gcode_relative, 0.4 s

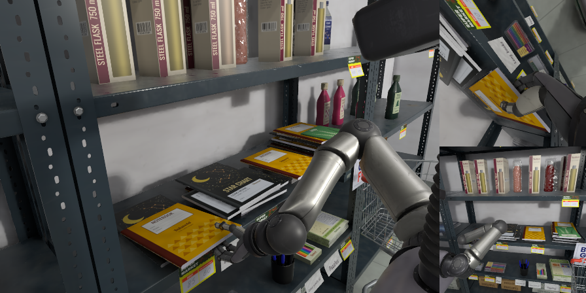R 469 -36 46, 100 4 8, 8 0 -100, 24, tips 13 23 104, 18 60 105, 3 59 105, -11 59 102. Base. Camera 26 371 459, 68 -66 -32, -70 -71 -5

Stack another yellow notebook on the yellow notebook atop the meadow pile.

G91 G1 X0.1 Y-0.2 Z0.5 A0.1 B-0.1 C-0.1 S17.8
M100 (thumb) 0.3 5.2 0.0
M100 (index) 0.3 0.9 -0.1
